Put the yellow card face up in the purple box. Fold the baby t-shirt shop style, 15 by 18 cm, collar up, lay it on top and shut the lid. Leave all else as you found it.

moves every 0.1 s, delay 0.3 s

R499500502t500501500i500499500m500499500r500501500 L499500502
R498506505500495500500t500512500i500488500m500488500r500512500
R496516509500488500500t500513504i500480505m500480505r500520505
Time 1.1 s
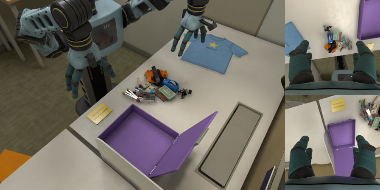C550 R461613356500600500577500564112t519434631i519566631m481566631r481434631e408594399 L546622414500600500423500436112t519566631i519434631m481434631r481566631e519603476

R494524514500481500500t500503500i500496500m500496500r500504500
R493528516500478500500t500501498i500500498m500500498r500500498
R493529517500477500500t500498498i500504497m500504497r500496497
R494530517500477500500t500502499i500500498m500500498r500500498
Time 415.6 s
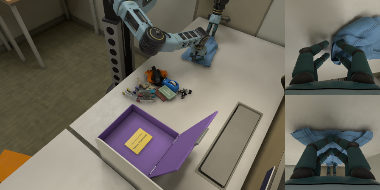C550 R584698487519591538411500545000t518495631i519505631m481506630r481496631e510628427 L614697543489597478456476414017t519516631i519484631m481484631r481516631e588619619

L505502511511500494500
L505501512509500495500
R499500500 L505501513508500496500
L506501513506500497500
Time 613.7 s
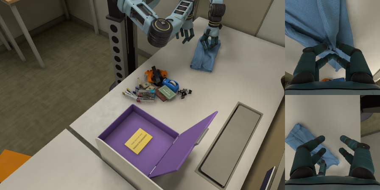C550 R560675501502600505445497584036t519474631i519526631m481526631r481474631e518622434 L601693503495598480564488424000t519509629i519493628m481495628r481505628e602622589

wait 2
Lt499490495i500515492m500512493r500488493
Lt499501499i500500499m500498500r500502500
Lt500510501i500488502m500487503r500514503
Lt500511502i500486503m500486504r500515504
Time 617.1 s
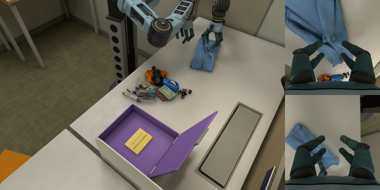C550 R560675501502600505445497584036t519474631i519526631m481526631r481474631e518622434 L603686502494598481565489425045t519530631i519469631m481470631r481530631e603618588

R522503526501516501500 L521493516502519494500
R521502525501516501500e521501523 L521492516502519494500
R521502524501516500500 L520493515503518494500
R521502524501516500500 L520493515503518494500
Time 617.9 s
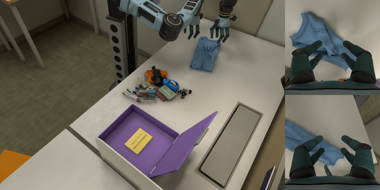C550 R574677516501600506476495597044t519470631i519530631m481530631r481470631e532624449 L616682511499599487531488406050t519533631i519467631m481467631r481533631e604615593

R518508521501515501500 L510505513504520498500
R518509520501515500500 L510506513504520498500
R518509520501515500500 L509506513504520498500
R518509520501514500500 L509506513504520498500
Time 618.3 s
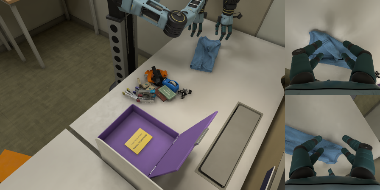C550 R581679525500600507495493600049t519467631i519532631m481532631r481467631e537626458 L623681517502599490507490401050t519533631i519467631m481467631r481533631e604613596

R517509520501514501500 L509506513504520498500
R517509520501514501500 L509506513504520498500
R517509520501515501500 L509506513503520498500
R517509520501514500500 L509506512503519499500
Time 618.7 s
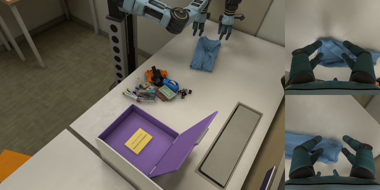C550 R588682532500600508513492599050t519467631i519532631m481533631r481467631e540627467 L626683521502600494483494402050t519533631i519467631m481467631r481533631e604614597

R511506514501510500500 L506504509502513499500
R505503507 L502502504502507499500
hold
hold
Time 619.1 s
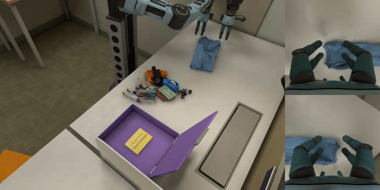C550 R594685539500600509530492595050t519467631i519533631m481533631r481467631e543628477 L630685526503600497460499408050t519533631i519467631m481467631r481533631e603614598

L499499500500500500500
hold
hold
hold
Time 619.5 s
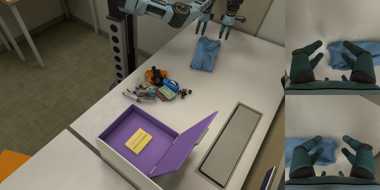C550 R596686541500600509534491594050t519467631i519533631m481533631r481467631e543628480 L631686527504600499455501411050t519533631i519467631m481467631r481533631e603614598

hold
L498499499
R499499499
L498499499
hold
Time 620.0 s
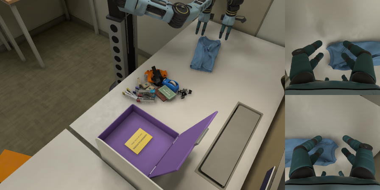C550 R596686541500600509534491594050t519467631i519533631m481533631r481467631e543628480 L631686527503600499455500411050t519533631i519467631m481467631r481533631e603614598

R498499499
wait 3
R499501500t500505500i500495500m500495500r500505500 L499500500t500498500i500503500m500504500r500496500
R499503500 L499503500t500491499i500513498m500513498r500487498
R499505500499500499500t500505500i500495500r500505500 L499505501t500497499i500505499m500505499r500495499
R499506500t500503499i500496499m500497500r500504499 L499506502t500489497i500516496m500516496r500484496
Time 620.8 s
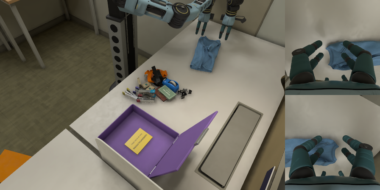C550 R596686540500600509534491594050t519467631i519533631m481533631r481467631e543628479 L631686527503600499455500411050t519533631i519467631m481467631r481533631e603614598

R499506500t500509498i500486497m500487498r500513497 L499506502t500501501i500497501m500497501r500503501
R499506500499500500500t500504499i500494499m500496499r500505499 L499506502t500502501
R499506500t500499501i500502501m500501501r500499501 L499506502500500501500
R499506500499500500500t500496501i500506501m500505501 L500506502
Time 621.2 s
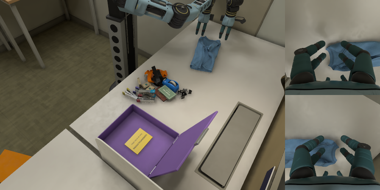C550 R596688541501600509534492594039t519472631i519528631m481528631r481472631e543629480 L631688527503600499455500411034t519526630i519476630m481476630r481523630e603615598

R500507500499500500500r500496501 L500506502
R499507500 L499506501
R499506500499500500500 L499506501501500500500
R499506501 L499506502
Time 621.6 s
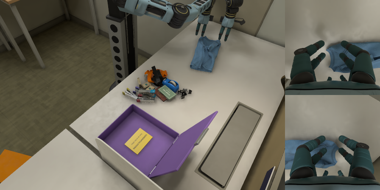C550 R596690541501600508534493594033t519475631i519524631m481525631r481476631e543629481 L631690528502600499455500411039t519528631i519473631m481473631r481527631e603616598

R499506501499500500500 L499506502
R499506501 L499506501
R499506500 L499506501
R499507499 L499506500
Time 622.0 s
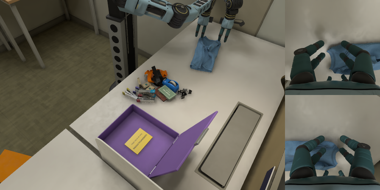C550 R596692541500600506534494594037t519473631i519526631m481527631r481474631e543630482 L631692529502600499455500411040t519528631i519472631m481472631r481528631e603617598

R499507499 L499506500
R499506499 L499507500
R499506500 L499507500
R498506500 L499507500
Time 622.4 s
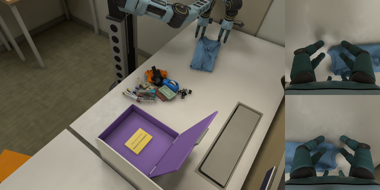C550 R596695541500600506534495594037t519473631i519526631m481527631r481474631e542631484 L631695529502600499455500411040t519528631i519472631m481472631r481528631e603618597

R498507500 L499506500
R499506499 L499505500
hold
hold
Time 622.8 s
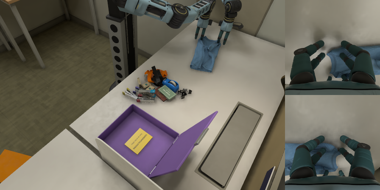C550 R596697541500600506534495594037t519473631i519526631m481527631r481474631e542632484 L631697529502600499455500411040t519528631i519472631m481472631r481528631e603619597

R498500500
hold
Rr500499500
hold
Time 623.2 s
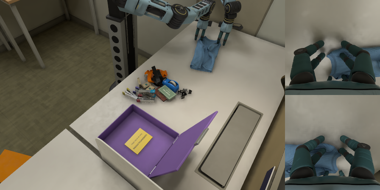C550 R596699541500600506534495594037t519473631i519526631m481527631r481474631e542632485 L631699529502600499455500411040t519528631i519472631m481472631r481528631e603619597

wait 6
Rr500499501
hold
hold
hold
Rr500499500
Rt500501500i500499500m500499500r500501500 L499500500i500501500m500501500r500498500
R499500499t500505499i500493499m500493499r500508498 L499501499t500494499i500509498m500509498r500491498
R499501499t500501500i500499500m500499500r500501500 L498502499t500499500i500501500m500501500r500498500
L498503499t500492498i500511497m500512497r500488497
R498501499t500504501i500496501m500496501r500504501 Lt500496501i500503501m500504501r500496501
Ri500496500m500496500 L498502499i500503501
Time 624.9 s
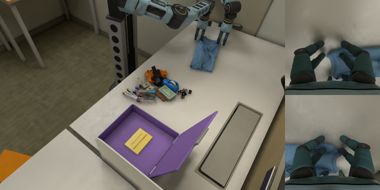C550 R596699541500600506534495594034t519475631i519525631m481525631r481475631e542632485 L631699529502600499455500411037t519527631i519474631m481474631r481526631e603620597

R498501498t500505500i500495500m500495500r500504500 L498501498t500498501i500502501m500502501r500498501
R498501497t500502500i500499500m500499500r500501500 L498501497500500500500t500499500i500500501m500501500r500500501
Rt500506498i500491498m500491498r500509498 L498501497t500494498i500508498m500509497r500492498
R498501497t500503500i500497500m500497500r500502500 L498501497t500497500i500502500m500502500r500500501
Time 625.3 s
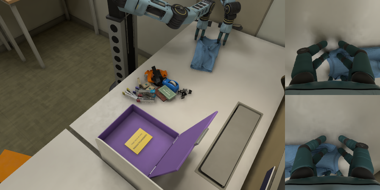C550 R596699541500600506534495594027t519479631i519521631m481522631r481479631e542632484 L631700529502600499455500411025t519521631i519480630m481481631r481519630e603620596

R498500497t500506498i500491497m500492497r500508497 L498501498t500495498i500508497m500508497r500493498
R498500497t500503501i500497501m500497501r500502501 L498501498t500498501i500502501m500502501r500499501
R498500497t500504500i500497501r500502501 L498501498t500497501i500502501m500502501r500498501
Rt500503501i500498502m500498502r500501502 L498501498i500501502m500501502
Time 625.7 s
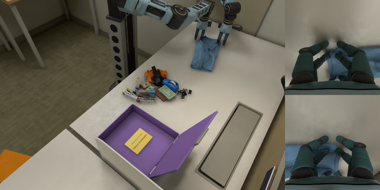C550 R596699540500600506534495594016t519484630i519516630m481516630r481485630e542633484 L631700528502600499455500411017t519517630i519484630m481485630r481514630e603620595

R498500497t500504500i500496500m500496500r500502501 L498501498t500496501i500503501m500503501r500499502
Rt500504500i500495500m500495500r500503501 L498501498t500495500i500505500m500505500r500498501
R498500497t500505500i500495500m500494500r500504501 L498501498t500494500i500505500m500506500
Rt500505500i500495500m500494499r500504500 Lt500494500i500505500m500506500r500497501
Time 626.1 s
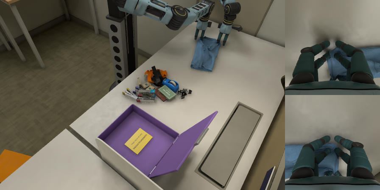C550 R595699539500600506534495594008t519488631i519512631m481514631r481488630e542633483 L630700527502600499455500411011t519514631i519487631m481487631r481511630e603620595

R499501498t500505500i500495500m500493499r500505500 Lt500494500i500505500m500507499
Rt500505500i500494500m500493499r500506500 Lt500494500i500505500m500508499r500497501
Rt500506499i500493499m500493499 Lt500494499i500506499m500503498r500501500
Rt500506497i500491496m500491496r500508497 Li500507499m500503498r500501500
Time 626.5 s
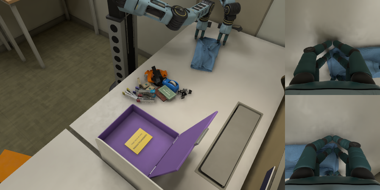C550 R595699539500600506534494594000t519493631i519507631m481510632r481491631e541633482 L630700526502600499455500411000t519508631i519492631m481489632r481509630e603620594

R499502499500500500500t500514493i500479489m500479489r500519490 Lt500492496i500512495m500514494r500491497
Rt500520489i500470481m500470482r500528483 Lt500485492i500522488m500524488r500481491
Rt500521488i500468479m500468480r500530481 L499501500t500479487i500530480m500532481r500472484
Li500530479m500532480r500472483
Li500530480m500532480
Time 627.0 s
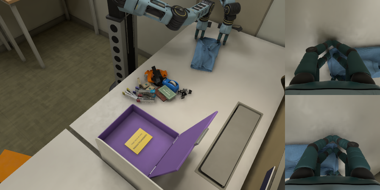C550 R595699538501600506534494594000t519495632i519506633m481509632r481493632e541633482 L630700526502600499455500411000t519505632i519493633m481490632r481508630e603620594

hold
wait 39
R499496499501500500500 L500495499
R499490497502500499500 L500489498
R498485496503500499500 L499483496501499499500
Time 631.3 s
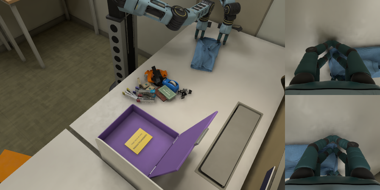C550 R595699538501600506534495594000t519496631i519506633m481509632r481493632e541633481 L630700526502600499455500411000t519503631i519493632m481491632r481507630e603620594

R497482494503499498500 L497480495502499499500
R496481494504499498500 L496479493502499499500
R495480493504499498500 L495479492503498499500
R494475488505499497500 L493474487503498498500
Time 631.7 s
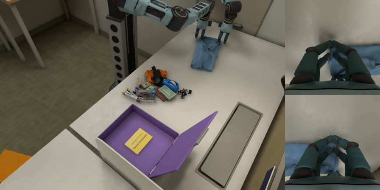C550 R595696538502600508534492594000t519496631i519506633m481509632r481493632e541632479 L630696526502600500455501411000t519503631i519493632m481491632r481507630e603619594

R492470482507499497500 L491468482504498497500
R490466478508500497500 L489464478504499496500
R489465476508500496500 L488462474505499496500
R487466472507500496500 L486464471505498496500
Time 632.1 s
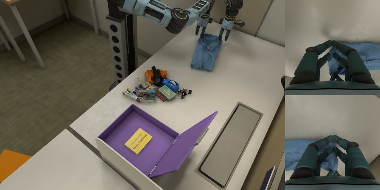C550 R594689535505599513532486594000t519496631i519506633m481509632r481493632e541631472 L629688522504600503457504410000t519503631i519493632m481491632r481507630e603616592

R486469469506500496500 L485466468505498496500
R485471467506500496500 L484468465505498496500
R484472466506500496500 L483469464504499495500
R484476464506500497500 L482474462504498496500
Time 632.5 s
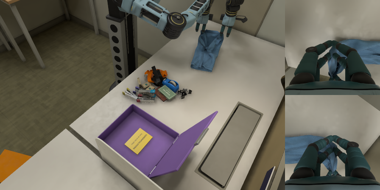C550 R590677526510597522531476592000t519496631i519506633m481509632r481493632e536629458 L625676514508599508459511409000t519503631i519493632m481491632r481507630e604611584

R483480463505500497500 L482478461503498496500
R483483463505500498500 L482482460503498496500
R484485463505500498500 L482483461503499496500
R485490465505500498500 L483488463503499496500
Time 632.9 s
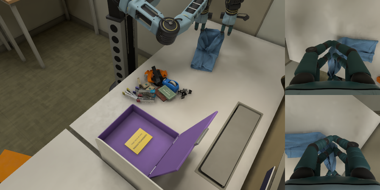C550 R585668515515595529530468590000t519496631i519506633m481509632r481493632e527627445 L619666501513598514462518409000t519503631i519493632m481491632r481507630e601606571

R485495467505501498500 L484494466
R486499469505501498500 L485498468501500497500
R487500472505501499500 L486499471501500497500
R491500481 L490499481
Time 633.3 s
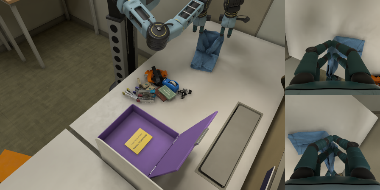C550 R580663502518592534529462588000t519496631i519506633m481509632r481493632e516627434 L614661488516597518464523410000t519503631i519493632m481491632r481507630e594604555

hold
L498500499
R500500502500500500500 L500500502
hold
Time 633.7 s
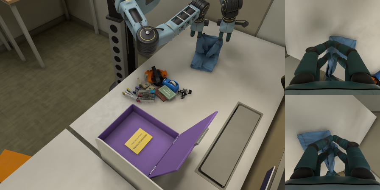C550 R576663493520590539530457585000t519496631i519506633m481509632r481493632e505627428 L610661478519596520465525410000t519503631i519493632m481491632r481507630e585604544

hold
hold
hold
R500500503 L500499503
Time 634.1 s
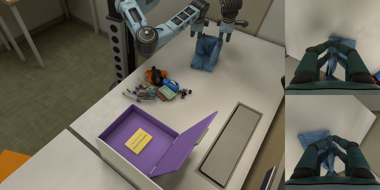C550 R576663493519590539530456585000t519496631i519506633m481509632r481493632e504627428 L610661478519596519465525410000t519503631i519493632m481491632r481507630e584604543

hold
L500499503
hold
hold
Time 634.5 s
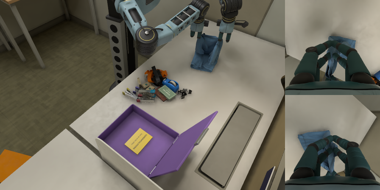C550 R576663493520590539530456585000t519496631i519506633m481509632r481493632e504627428 L610661478519596519465525410000t519503631i519493632m481491632r481507630e584604543

hold
hold
hold
hold
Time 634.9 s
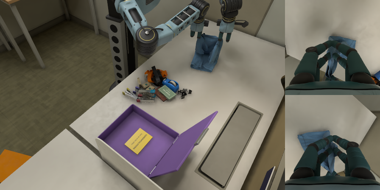C550 R576663493520590539530456585000t519496631i519506633m481509632r481493632e504627428 L610661478519596519465525410000t519503631i519493632m481491632r481507630e584604543

hold
hold
hold
hold
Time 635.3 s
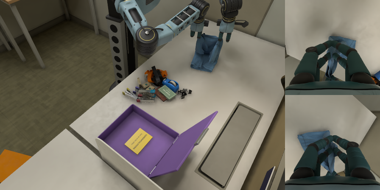C550 R576663493519590539530456585000t519496631i519506633m481509632r481493632e504627428 L610661478519596519465525410000t519503631i519493632m481491632r481507630e584604543

hold
hold
hold
hold
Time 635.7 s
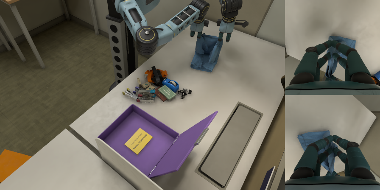C550 R576663493519590539530456585000t519496631i519506633m481509632r481493632e504627428 L610661478519596519465525410000t519503631i519493632m481491632r481507630e584604543

hold
hold
hold
hold
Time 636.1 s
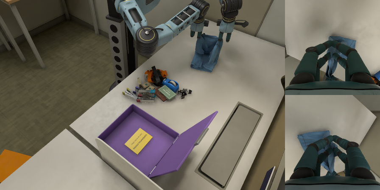C550 R576663493519590539530456585000t519496631i519506633m481509632r481493632e504627428 L610661478519596519465525410000t519503631i519493632m481491632r481507630e584604543

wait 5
R500499502 L500500503
R501499504 L501500505 B500499499
R503499506 L502500507500499500500 B500497497
R504500508500499500500 L503499510 B500496495
R505500510 L504499512 B500495494
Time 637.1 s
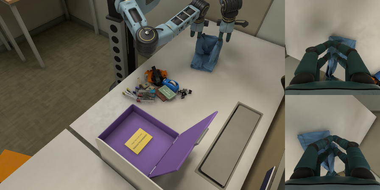C550 R576663493520590539530456585000t519496631i519506633m481509632r481493632e504627428 L610661479519596519465525410000t519503631i519493632m481491632r481507630e584604543

R506500513500498500500 L507499516500498500500 B500493493
R508499517500498500500 L509499519500498500500 B501491492
R509499518500497499500 L510499522500497500500 B501490490
R510499520500497499500 L512499524500497500500 B500490488
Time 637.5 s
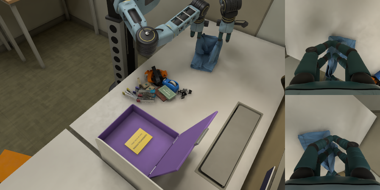C550 R576663493520590539530456585000t519496631i519506633m481509632r481493632e504627428 L609661478519596519464525410000t519503631i519493632m481491632r481507630e586604543

R511499523500497500500 L513499527500497500500 B500489487
R512499526500497500500 L514499530500496500500 B500487487
R513500527500496500500 L515499532501496500500 B501486486
R514500528500496499500 L516500533501496500500 B501486485
